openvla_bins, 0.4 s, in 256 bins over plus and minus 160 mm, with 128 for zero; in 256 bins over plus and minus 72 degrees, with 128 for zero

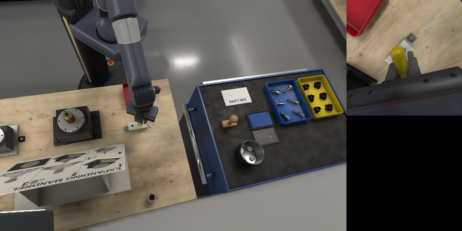R -128 17 901, -13 38 92, 95 32 0, 17. Base. Camera 936, 14 -37 -92

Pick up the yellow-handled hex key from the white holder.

130 122 114 128 128 128 1 128 128 128
